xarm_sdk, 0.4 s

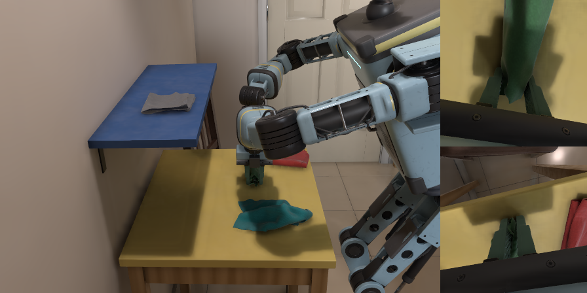R 440 -220 12, 0 0 -100, -100 1 0, 11. L 435 -5 13, 1 -9 -100, -100 -1 -1, 31. Base. Camera 435 1187 715, 8 -90 -44, -100 -6 -5
right.set_servo_cartesian([440.2, -219.8, 12.1, -179.8, 0.2, -90.3])
right.set_gripper_position(82)
left.set_servo_cartesian([435.1, -4.6, 13.1, -179.2, -5.4, -89.7])
left.set_gripper_position(237)
base.move(0.0, 0.0, 0.0)

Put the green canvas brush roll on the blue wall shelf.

right.set_servo_cartesian([442.1, -218.7, 16.0, -179.3, 0.2, -90.1])
right.set_gripper_position(60)
left.set_servo_cartesian([435.2, -6.5, 18.1, -179.2, -5.7, -89.9])
left.set_gripper_position(188)
base.move(0.1, 0.0, 0.0)
